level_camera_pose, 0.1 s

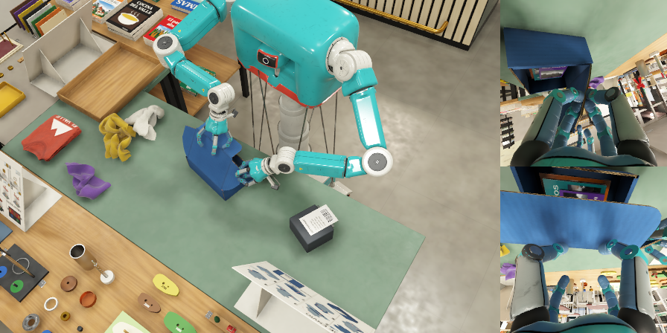R -240 1283 983, -25 94 -25, 6 -25 -97, 66, tips 0 -38 121, 36 0 121, 0 42 123, -42 0 123. L -151 1353 890, -79 60 14, 9 34 -94, 6, tips 0 11 121, 6 0 119, 0 -9 121, -7 0 120. Base. Camera 1501, -7 82 57, 100 8 0
R440821496475594475506475403066t500500500i500500500m500500500r500500500 L462838473421560514509534406006t500500500i500500500m500500500r500500500 B500500500

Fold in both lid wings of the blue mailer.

R437827494470591471507471404072t500493502i511500503 L461835473420558514510536407000t500482488i479500483m500527478r526499479
